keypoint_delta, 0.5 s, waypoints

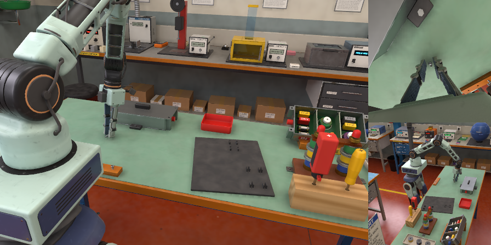R -285 532 964, -12 99 -12, 69 0 -73, 24. Base. Camera 555, 1 45 89, 100 -3 0

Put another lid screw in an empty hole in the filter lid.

R500502501516500481484500515 B500500500
